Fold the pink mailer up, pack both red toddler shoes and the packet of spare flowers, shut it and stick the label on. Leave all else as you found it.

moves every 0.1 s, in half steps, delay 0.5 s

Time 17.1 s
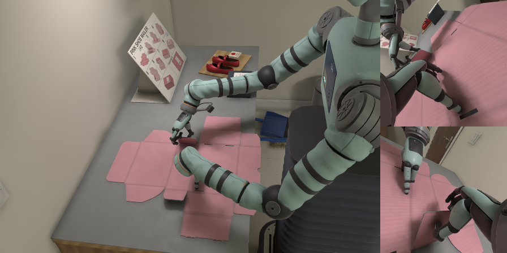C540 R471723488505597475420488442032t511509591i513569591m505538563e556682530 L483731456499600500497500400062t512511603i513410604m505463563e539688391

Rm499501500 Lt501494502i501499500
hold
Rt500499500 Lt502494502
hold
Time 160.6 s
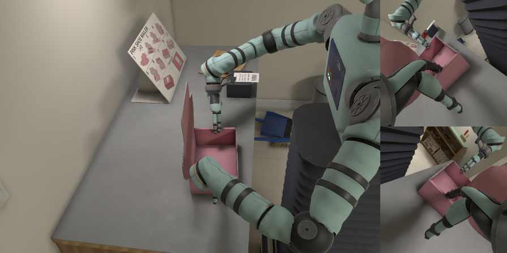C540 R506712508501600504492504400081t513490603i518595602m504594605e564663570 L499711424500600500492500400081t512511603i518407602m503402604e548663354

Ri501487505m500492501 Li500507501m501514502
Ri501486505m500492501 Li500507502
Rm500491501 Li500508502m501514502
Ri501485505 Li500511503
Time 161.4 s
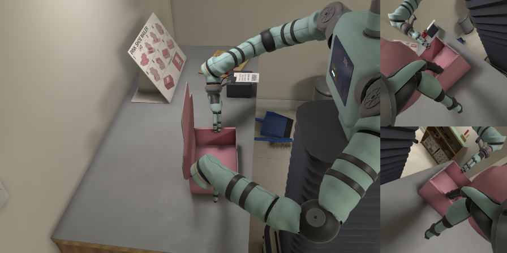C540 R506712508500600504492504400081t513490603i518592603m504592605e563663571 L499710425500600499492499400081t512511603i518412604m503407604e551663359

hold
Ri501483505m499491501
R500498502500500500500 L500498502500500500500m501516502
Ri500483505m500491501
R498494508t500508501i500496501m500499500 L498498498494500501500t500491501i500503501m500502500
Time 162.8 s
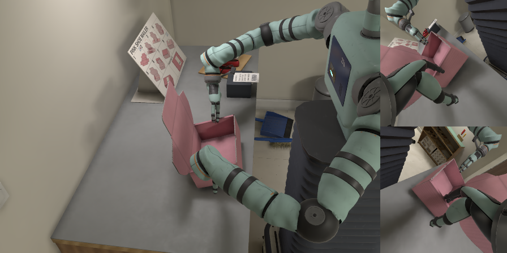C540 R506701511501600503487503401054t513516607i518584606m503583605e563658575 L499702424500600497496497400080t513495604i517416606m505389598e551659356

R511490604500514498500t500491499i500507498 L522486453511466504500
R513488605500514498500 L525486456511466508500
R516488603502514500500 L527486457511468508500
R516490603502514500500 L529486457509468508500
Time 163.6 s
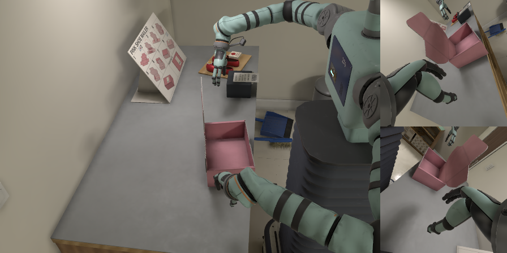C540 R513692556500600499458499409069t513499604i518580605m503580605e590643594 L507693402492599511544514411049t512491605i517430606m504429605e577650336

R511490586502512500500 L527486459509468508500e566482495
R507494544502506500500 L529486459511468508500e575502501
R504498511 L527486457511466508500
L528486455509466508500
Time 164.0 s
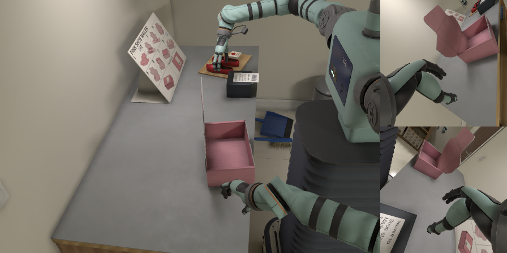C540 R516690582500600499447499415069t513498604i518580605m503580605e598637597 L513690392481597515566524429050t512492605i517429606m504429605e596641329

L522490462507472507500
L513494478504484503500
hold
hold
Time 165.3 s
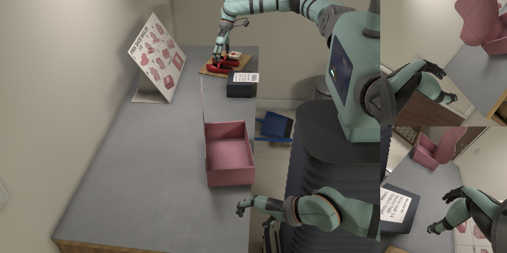C540 R518689594500600500442500418069t513498604i518580605m503580605e598636597 L521685378466593515585537462050t512492604i517429606m504429605e621646332

B498466499
L505490517498500502500 B498455499
B498448500
B497446500
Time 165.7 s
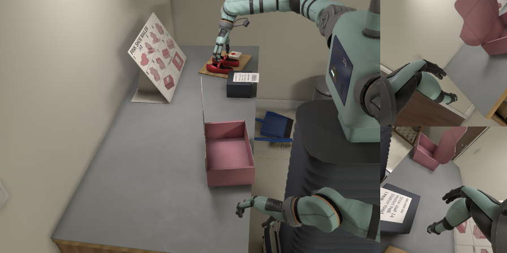C540 R518689594500600500442500418069t513498604i518580605m503580605e598636599 L521686378466593516585537462050t512492604i517429606m504429605e621646333

B497451499
B498461499
B499475500
hold
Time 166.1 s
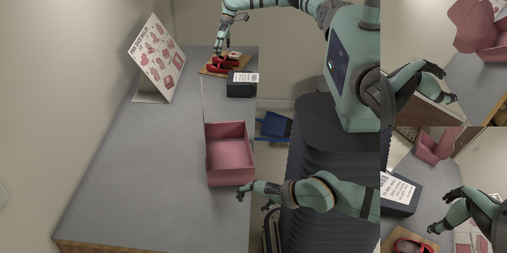C540 R520689614500600500442500419069t513498604i518580605m503580605e601637617 L523685398466593515584537462050t512492604i517429606m504429605e624646352

hold
hold
hold
hold
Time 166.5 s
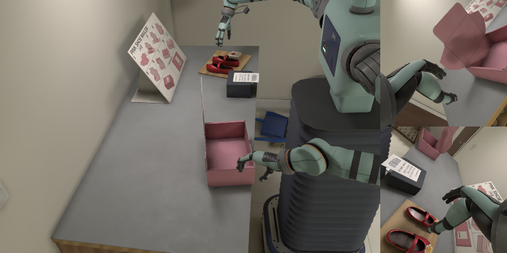C540 R523690633500600499442499419069t513498604i518580605m503580605e603636634 L525685417466593515584537461050t512492604i517429606m504429605e626646369

hold
hold
R500496498 L500498498
hold
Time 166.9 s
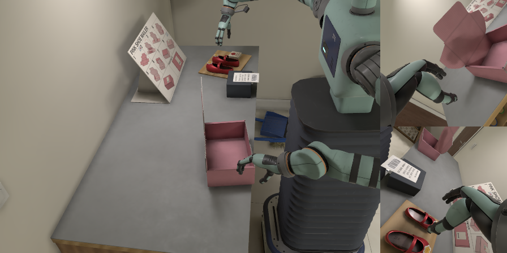C540 R522688630500600500442500419069t513498604i518580605m503580605e603636635 L525686414466593516584537462050t512492604i517429606m504429605e626646369

hold
R500498498 L500500498
R502510500e500526498 L502510500e495494495
R502528502e500552498 L502526502e492494490
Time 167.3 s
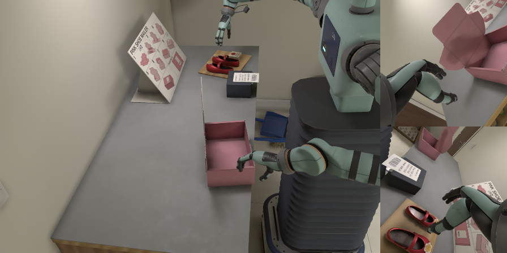C540 R523689632500600500442499419069t513498604i518580605m503580605e603636635 L525685416466593515584537461050t512492604i517429606m504429605e626646369

R500542500e500564498 L500540502e489506492
R500544500e500562498 L500544500e491514494
R500536498e500554500 L500538498e493516496
R502524498e502546502 L500526498e495512497
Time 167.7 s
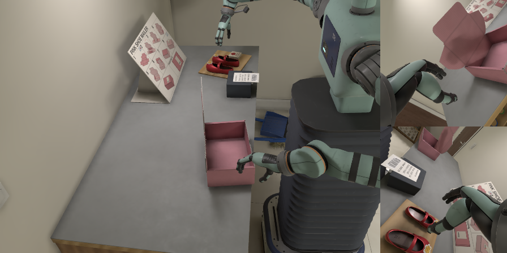C540 R523690631500600500442500419069t513498604i518580605m503580605e603639634 L525687415466593516584537462050t512492604i517429606m504429605e625645369

Re500528500 L502508498e495500495
hold
hold
hold
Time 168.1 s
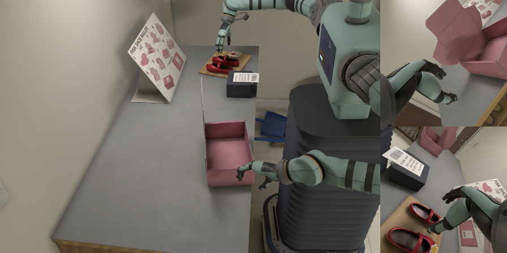C540 R522699632500600500442500419069t513498604i518580605m503580605e603649634 L525696415466593515584537461050t512492604i517429606m504429605e623647368

hold
R472502488500486500500
R446512477500474500500
R459546481500482500500
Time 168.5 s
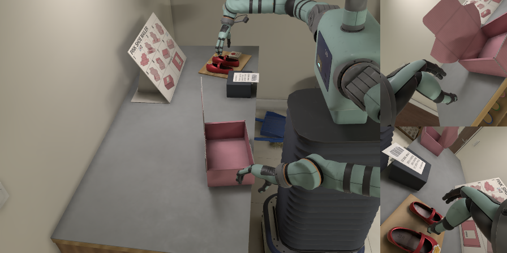C540 R522701632500600500442500419069t513498604i518580605m503580605e604656634 L525698415466593515584537462050t512492604i517429606m504429605e623648367

R487574493502494500500
R502552498
R506514499
hold
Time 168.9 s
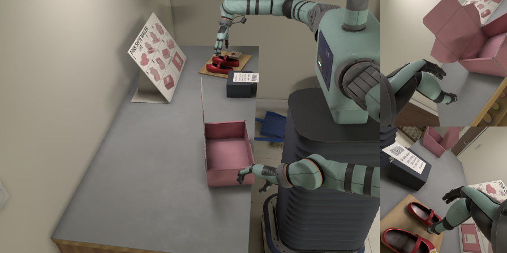C540 R517703629500600499450499413069t513498604i518580605m503580605e595659632 L525698415466593515584537462050t512492604i517429606m504429605e623648367

R502498500500500500500
hold
hold
R504518501t500504500i500496500m500497500
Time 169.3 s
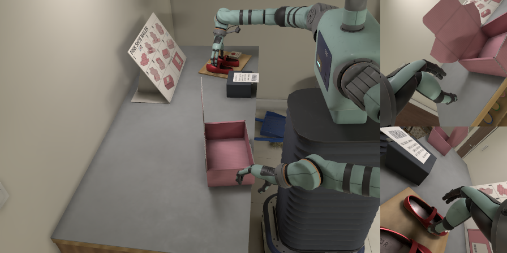C540 R515714628500600500453500412069t513498604i518580605m503580605e592665629 L525698415466593515584537462050t512492604i517429606m504429605e623648367

R505540503t500506500i500494500m500495500
R504546503i500494500m500495500
R502542500t500506500i500494500m500495500
R500524498t500506500i500494500m500495500
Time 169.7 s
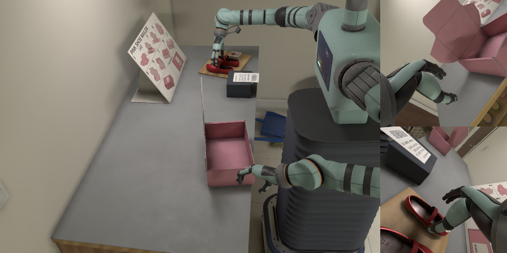C540 R515714628500600500453500412069t513498604i518580605m503580605e592665629 L525698415466593515584537462050t512492604i517429606m504429605e623648367

Ri500494500m500495500
R502498498t500505500i500495500m500495500
Rt500505500i500495500m500495500
Rt500505500i500495500m500495500
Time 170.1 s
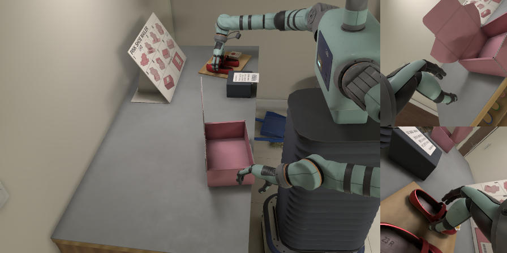C540 R515724629500600499453499412058t513504604i518574605m503575605e591670627 L525698415466593515584537462050t512492604i517429606m504429605e623648367

Rt500504500i500495500m500495500
Rt500499500i500495500m500495500
Rt500504500i500498500m500499500
Rt501511499i500495500m500499500
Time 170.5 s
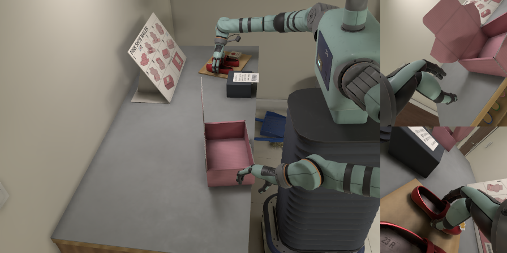C540 R515725629500600500453500412047t513509604i518568605m503570605e590671626 L525698415466593515584537462050t512492604i517429606m504429605e623648367

Rt501519497i500493498m500498499
Ri500491498m500496499 L503498505500502500500
Rt501518497i500489498m500493499 L507504526497514495500
Rt501516497i500488498 L509508547493526493500
L509510557492532490500
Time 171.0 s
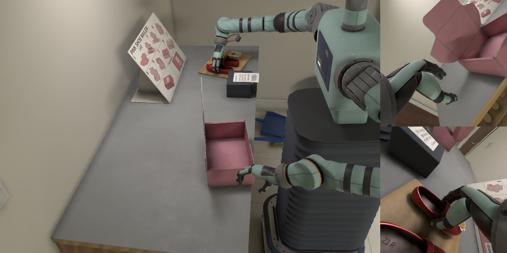C540 R515725629500600500453500412042t513510604i518564605m503566605e591671626 L525698415466593515584537462050t512492604i517429606m504429605e623648367

L510512561494532489500
L510512561494532489500
L510512559494532491500
L514510564493524493500
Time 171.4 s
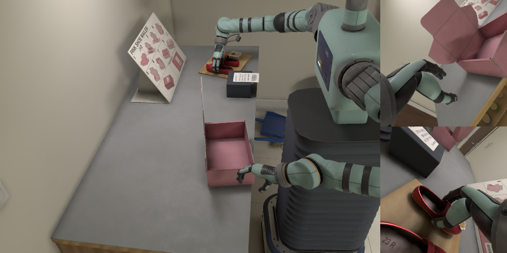C540 R515725629500600500453500412039t513513604i518564605m503566605e591671626 L526699419469594516582535455050t512492604i517429606m504429605e617643366

L516506573495518493500
L517504585499512496500
L516506591
L512516580
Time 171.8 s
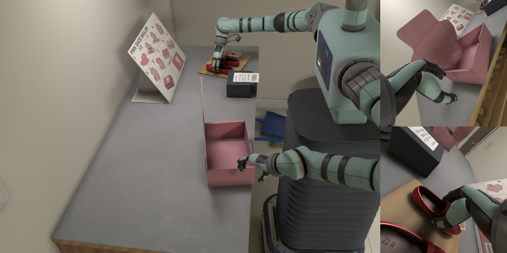C540 R515725629500600500453500412039t513513604i518564605m503566605e591671626 L528702431480596517572527436050t512492604i517429606m504429605e603635365

L508528563
L501544543
L497554524
L496550511
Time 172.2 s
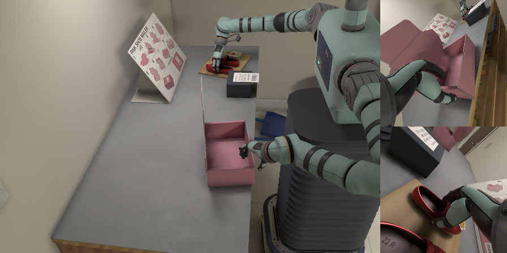C540 R515725629500600500453500412039t513513604i518564605m503566605e591671626 L531705450487598516563520425050t512492604i517429606m504429605e592656368

L493538507
L481520504
L471504502
L467496501
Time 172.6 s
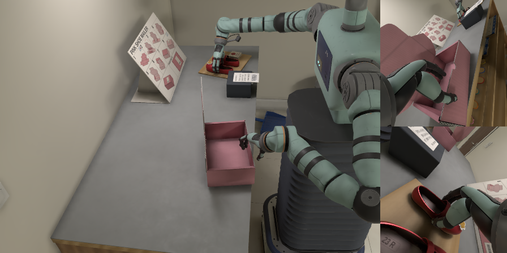C540 R515725629500600500453500412039t513513604i518564605m503566605e591671626 L532712462487598516563521425050t512492604i517429606m504429605e589672374

L467496501t500499500
L469498500
L469498500
L467496501
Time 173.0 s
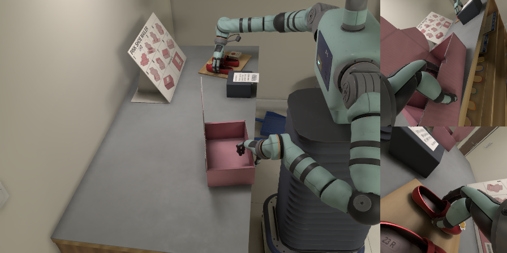C540 R515725629500600500453500412039t513513604i518564605m503566605e591671626 L528721464487598516563521425051t512493604i517429606m504429605e587679378

L471492500t500498500
L493476496
L516456493
L523438488t499500500
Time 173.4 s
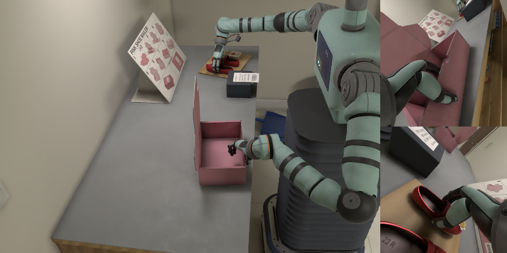C540 R515725629500600500453500412039t513513604i518564605m503566605e591671626 L521721465487598516563521425051t513493604i517429606m504429605e581679380

L520430480t500501500e506452473
L515446456
L512464431
L509474414
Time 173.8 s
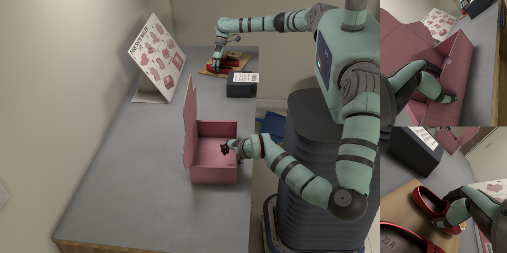C540 R515725629500600500453500412039t513513604i518564605m503566605e591671627 L517717465487598516563521425050t513492604i517429606m504429605e578676379

L508480410500498500500
L504486411502488500500
L499488412502478502500
L499490412501472504500e536412501
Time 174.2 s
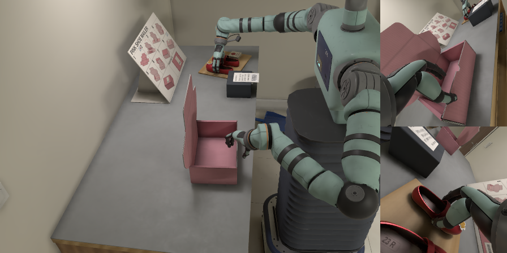C540 R515725629500600500453500412039t513513604i518564605m503566605e591671627 L520706459487598516563521426050t513492604i517429606m504429605e581666373

L499492416503470505500e542452502
L498492418504468503500e560500496
L498492420502468502500e567524493
L501494445500480502500e544520497
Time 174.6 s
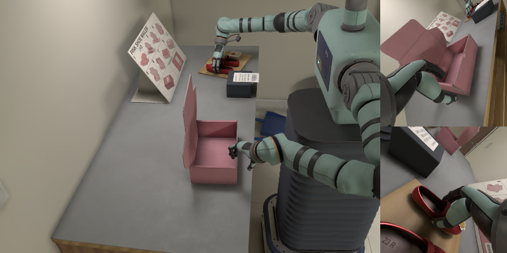C540 R515725629500600500453500412039t513513604i518564605m503566605e591671626 L521701438485598516568522430050t513492604i517429606m504429605e593635366

L502496478e516512499
Le506506499
hold
hold
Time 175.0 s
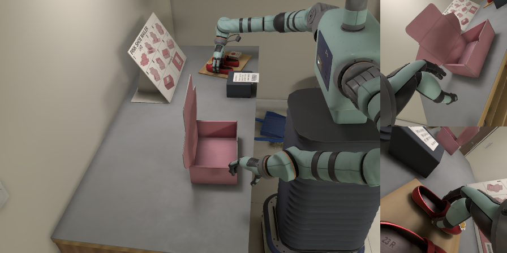C540 R515725629500600500453500412039t513513604i518564605m503566605e591671627 L520699420479597515581525448050t513492604i517429606m504429605e604631366

hold
Rt501517497i499489498m501493498
hold
hold
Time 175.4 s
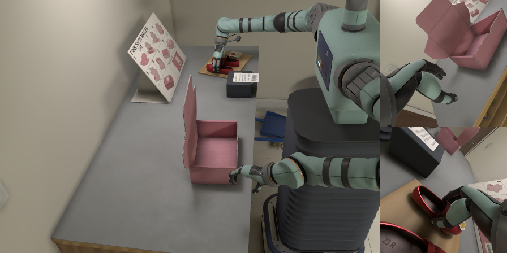C540 R515725629500600500453500412039t513513604i518564605m503566605e591671627 L520699415478597513584526452050t513492604i517429606m504429605e607632365

hold
R501466496
R500436488500502500500
R500420467500508500500 L504496499
R501416445500512500500
R499422433500514500500
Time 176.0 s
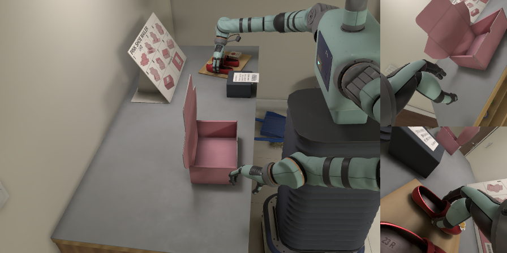C540 R515725629500600500453500412039t513513604i518564605m504566605e591671627 L520699415478597513584526452050t513492604i517429606m504429605e607632365

R497436424498516500500
R498462412498520500500
R496484399498522500500
R497492393498522502500
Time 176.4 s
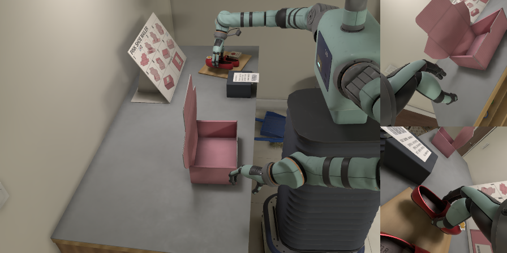C540 R515712624500600501449500414039t513513604i518564605m504566605e596663631 L520699415478597513584526452050t513492604i517429606m504429605e607632365

R497494393498522502500
R497496393498524502500
R495496393498524502500
R496494391498522502500e453528478
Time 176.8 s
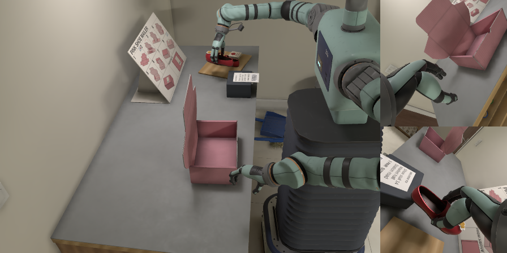C540 R514701605501600501438501422039t513513604i518564605m504566605e598658633 L520699415478597513584526452050t513492604i517429606m504429605e607632365

R497494393498522502500e445536470
R497494393498524502500e436538463
R497494393500524500500e428538453
R497494395500522500500
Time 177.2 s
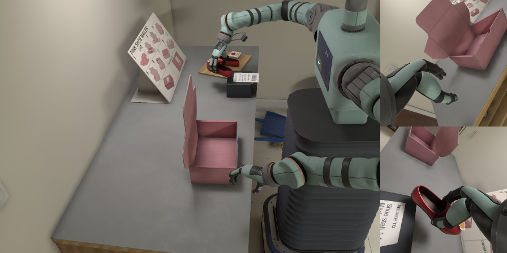C540 R513701582500600501425501434039t513513604i518564605m504566605e592660631 L520699415478597513584526452050t513492604i517429606m504429605e607632365

R497494395498522502500
R497494393498522502500
R497494395500522500500
R497494395500524500500
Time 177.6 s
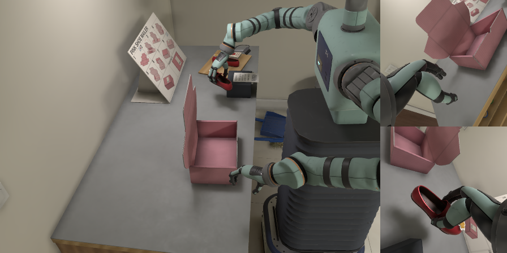C540 R511700561500600500415500447039t513513604i518564605m504566605e582666626 L520699415478597513584526452050t513492604i517429606m504429605e607632365

R499494396500524502500
R499494396500522502500e447516391
R496494397498522500500e454512387
R494498399498522500500e461502388
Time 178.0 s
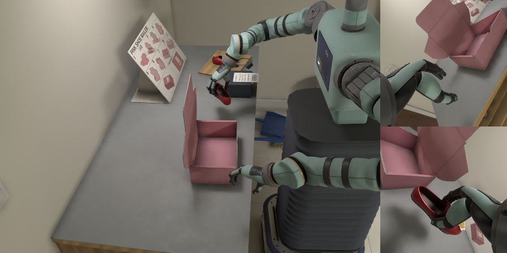C540 R510700534500600500407500464039t513513604i518564605m504566605e560674606 L520699415478597513584526452050t513492604i517429606m504429605e607632365

R490500400500522502500
R481504400500524502500
R475508401498524502500
R473510403498522502500
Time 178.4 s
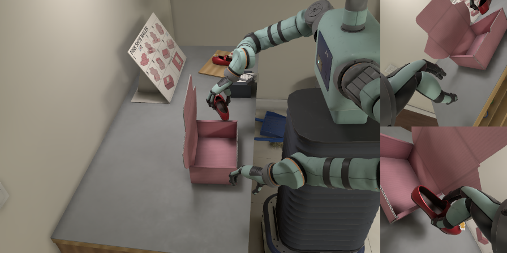C540 R509699513500600501402500479039t513513604i518564605m504566605e549676588 L520699415478597513584526452050t513492604i517429606m504429605e607632365

R473508411498520502500e498462400
R484504448498512502500e497468442
hold
hold
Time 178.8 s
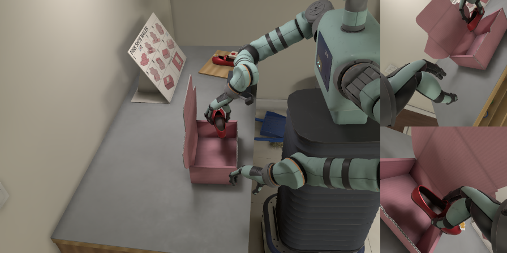C540 R506700490500600501400500497039t513513604i518564605m504566605e542675562 L520699415478597513584526452050t513492604i517429606m504429605e607632365

hold
hold
hold
hold
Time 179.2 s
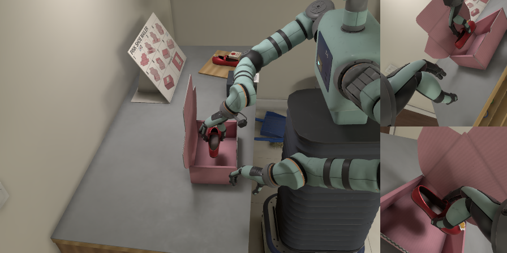C540 R500702472500600501401500511039t513513604i518564605m504566605e542669541 L520699414478597513584526452050t513492604i517429606m504429605e607632365

R500496502
hold
hold
hold
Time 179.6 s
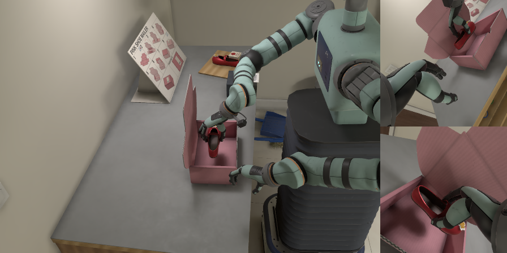C540 R500702472500600500401500511039t513513604i518564605m504566605e542669542 L520699415478597513584526452050t513492604i517429606m504429605e607632365

hold
R485538503
R470580506
R476586505e503502496
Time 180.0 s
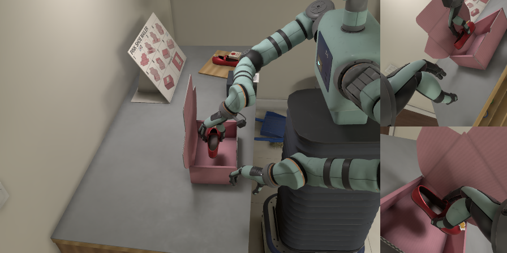C540 R500702472500600500401500511039t513513604i518564605m504566605e542669542 L520699415478597513584526452050t513492604i517429606m504429605e607632365

R491578502e497488493
R499558504e495488493
R504538503e497490493
R504518503e499494494
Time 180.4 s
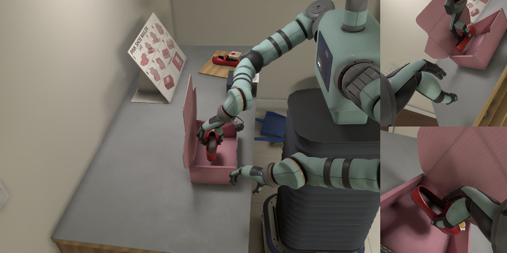C540 R496711472500600501401500511039t513513604i518564605m504566605e543670542 L520699415478597513584526452050t513492604i517429606m504429605e607632365

Re499496496
hold
hold
hold
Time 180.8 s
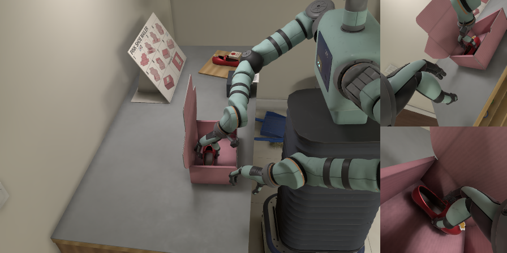C540 R495725473500600501401500511039t513513604i518564605m504566605e542669541 L520699415478597513584526452050t513492604i517429606m504429605e607632365

hold
hold
R504496503
hold
hold
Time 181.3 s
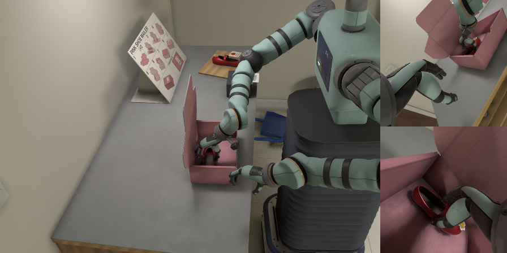C540 R495726473500600500401500511039t513513604i518564605m504566605e542668540 L520699415478597513584526452050t513492604i517429606m504429605e607632365

R502496502t501513498i500492499m500495499
Rt500504500i500497500m500498500
Rt500499500i500501500m500501500
Rt500499500i500501500m500501500
Rt500499500i500502500m500502500
Rt500498500i500502500m500503500
Rt500497500i500504500m500503500
Ri500503500
Ri500503500
hold
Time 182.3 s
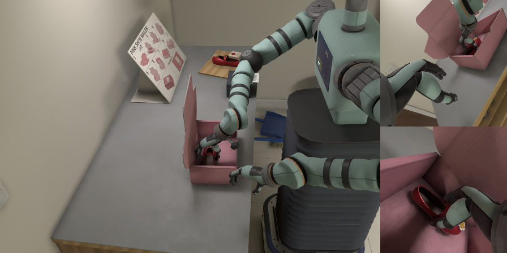C540 R495726473500600500401500511043t513511605i518565605m504567605e542668541 L520699415478597513584526452050t513492604i517429606m504429605e607632365

hold
Rt500501500
R502494502
R502484502
